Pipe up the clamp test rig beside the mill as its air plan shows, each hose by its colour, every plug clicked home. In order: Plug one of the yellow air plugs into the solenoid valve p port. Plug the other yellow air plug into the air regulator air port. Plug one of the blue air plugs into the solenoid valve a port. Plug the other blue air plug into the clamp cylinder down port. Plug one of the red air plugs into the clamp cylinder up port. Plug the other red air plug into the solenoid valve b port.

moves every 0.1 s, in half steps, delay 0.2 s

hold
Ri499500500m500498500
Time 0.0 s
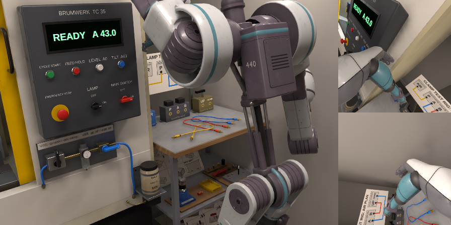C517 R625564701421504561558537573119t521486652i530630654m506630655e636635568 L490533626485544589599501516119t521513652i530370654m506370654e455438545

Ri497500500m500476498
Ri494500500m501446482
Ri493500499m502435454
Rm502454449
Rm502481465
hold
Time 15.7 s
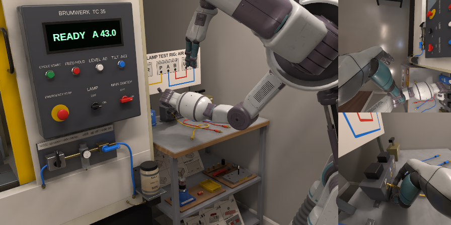C517 R502650725469579552586499552000t523540633i529566636m509556579e581616607 L527531556506568573540432561119t521514652i530370654m506370654e491459433

R501502494500514498500t500499500i500501500
R504504483500528500500t500498500i500502500
R507504475500536500500t500495500i499506500m500500501
R509506473500536500500t501497500i499509499m500499507
R506502483500524500500t501500500m500498509
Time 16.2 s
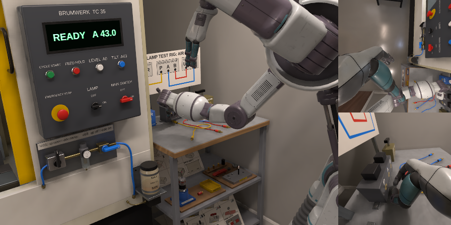C517 R503650723476579556591499541005t523537633i528568637m509556579e577614607 L527531556506568573540432561119t521514652i530370654m506370654e491459433

Rt501502500i499504499m500499509
Rt501503500m500500507
Rt500503500
Rt500503500
Rm500500501
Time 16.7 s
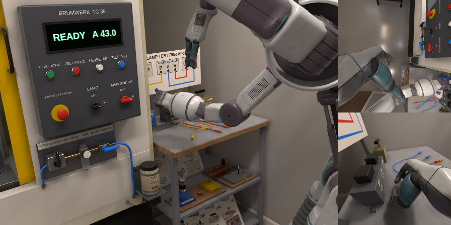C517 R504651721484579559596499528008t524537633i526577635m509554591e572611605 L527531556506568573540432561119t521514652i530370654m506370654e491459433

hold
hold
Rt500499500
Rt500503500i500496500
R498500502t500504500i500495500
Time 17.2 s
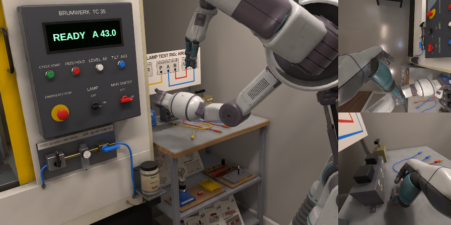C517 R504651720484579559596499528006t524539633i526577635m509554592e572611606 L527531556506568573540432561119t521514652i530370654m506370654e491459433

Rt500505500i500495500
Rt500504500i500495500
Rt500503500i500495500
Rt500503500i501495500
Rt500504500i500496500
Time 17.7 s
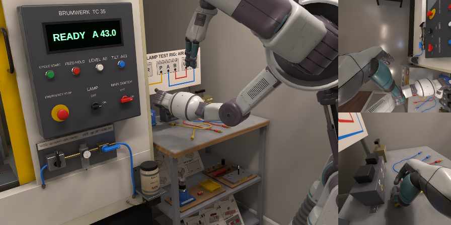C517 R504651721484579559596499528000t524544633i527570636m509554592e571611606 L527531556506568573540432561119t521514652i530370654m506370654e491459433

R498500502t500504500i500497500
R495500507t500504500
R493500511t500501499i500498499
R492500513t501503498i501496498m500500496
R490500513t501502498i501497498
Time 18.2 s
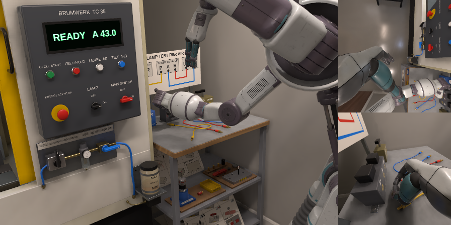C517 R503651722484579559596499528000t524549634i528566636m509554592e571610606 L527531556506568573540432561119t521514652i530370654m506370654e491459433

R490498513m500500496
R493500511t500501499i500498499m500500497
R497500506m500501497
hold
Rm500500499
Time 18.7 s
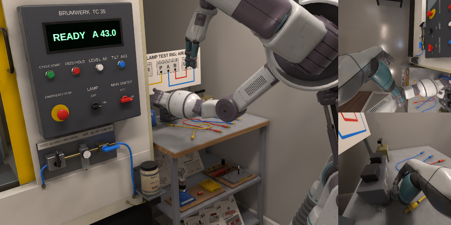C517 R501651725484579559596499528000t524548633i528565635m509554587e568606609 L527531556506568573540432561119t521514652i530370654m506370654e491459433

R500500500
hold
Ri500499499
hold
hold
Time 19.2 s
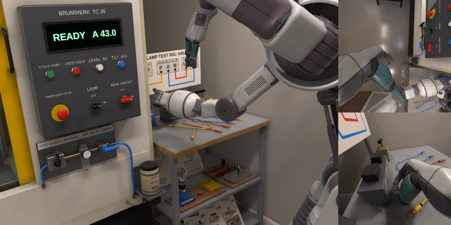C517 R501651725484579559596499528000t524548633i528565635m509554585e568606609 L527531556506568573540432561119t521514652i530370654m506370654e491459433

hold
hold
hold
hold
hold
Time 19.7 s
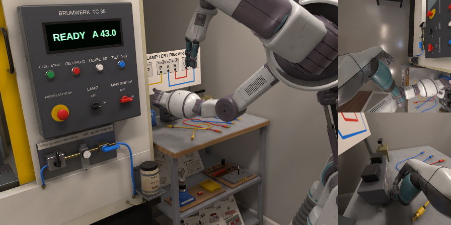C517 R501651725484579559596499528000t524548633i528565635m509554585e568606609 L527531556506568573540432561119t521514652i530370654m506370654e491459433

R503500496
R507500491
hold
hold
hold
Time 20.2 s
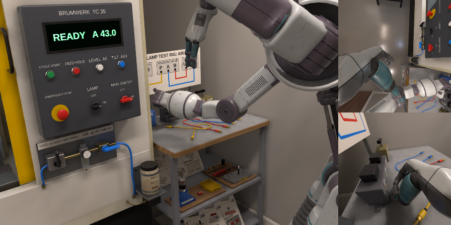C517 R502651724484579559596499528000t524548633i528565635m509554585e569607608 L527531556506568573540432561119t521514652i530370654m506370654e491459433

hold
hold
hold
hold
hold
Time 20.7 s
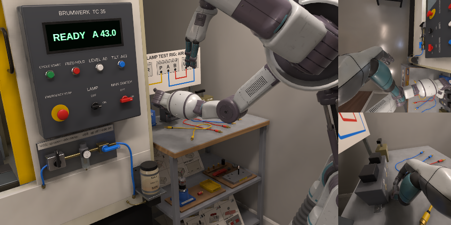C517 R502651724484579559596499528000t524548633i528565635m509554585e569608608 L527531556506568573540432561119t521514652i530370654m506370654e491459433

hold
hold
hold
hold
hold
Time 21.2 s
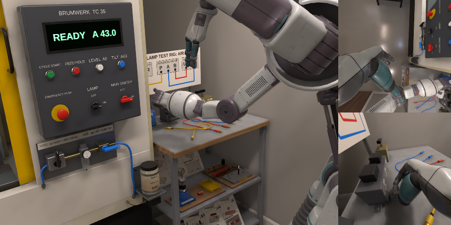C517 R502651724484579559596499528000t524548633i528565635m509554585e569608608 L527531556506568573540432561119t521514652i530370654m506370654e491459433

hold
hold
hold
hold
hold
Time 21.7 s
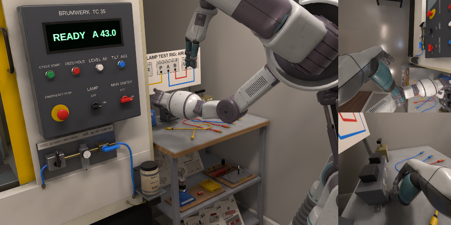C517 R502651724484579559596499528000t524548633i528565635m509554585e569608608 L527531556506568573540432561119t521514652i530370654m506370654e491459433

hold
hold
hold
hold
Rt500501500
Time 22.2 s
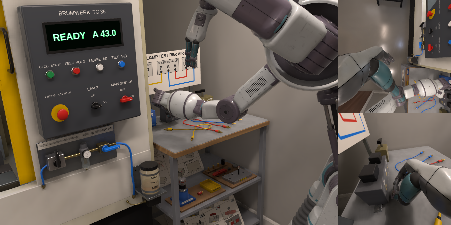C517 R502651724484579559596499528000t524548633i528565635m509554585e569608608 L527531556506568573540432561119t521514652i530370654m506370654e491459433

hold
hold
Rt500501499
hold
hold
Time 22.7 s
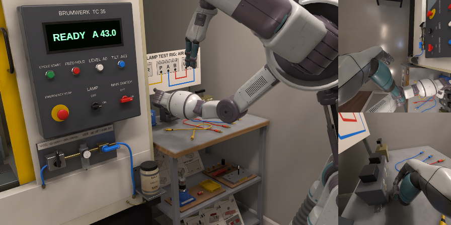C517 R502651724484579559596499528000t524548633i528565635m509554585e569608608 L527531556506568573540432561119t521514652i530370654m506370654e491459433

hold
hold
hold
hold
hold
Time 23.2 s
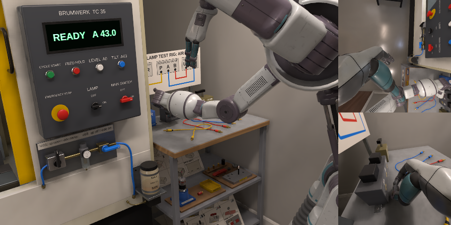C517 R502651724484579559596499528000t524548633i528565635m509554585e569608608 L527531556506568573540432561119t521514652i530370654m506370654e491459433

hold
hold
hold
hold
hold
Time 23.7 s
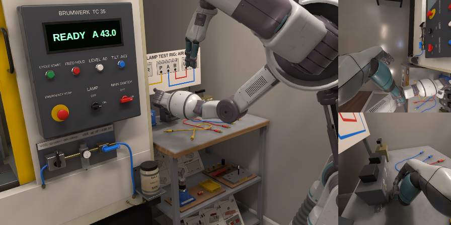C517 R502651724484579559596499528000t524548633i528565635m509554585e569608608 L527531556506568573540432561119t521514652i530370654m506370654e491459433

hold
Rt500502500
hold
hold
hold
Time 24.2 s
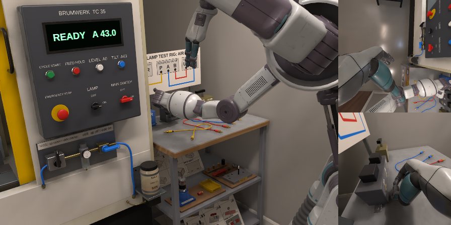C517 R502651724484579559596499528000t524548633i528565635m509554585e569608608 L527531556506568573540432561119t521514652i530370654m506370654e491459433

hold
hold
hold
hold
hold
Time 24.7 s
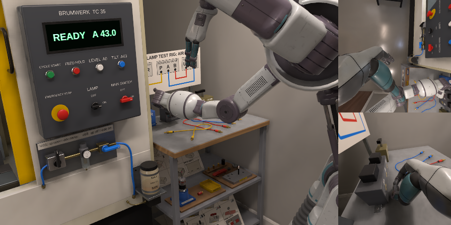C517 R502651724484579559596499528000t524548633i528565635m509554585e569608608 L527531556506568573540432561119t521514652i530370654m506370654e491459433

hold
hold
hold
hold
hold
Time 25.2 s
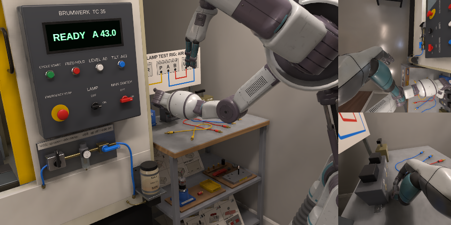C517 R502651724484579559596499528000t524548633i528565635m509554585e569608608 L527531556506568573540432561119t521514652i530370654m506370654e491459433

hold
hold
hold
hold
hold
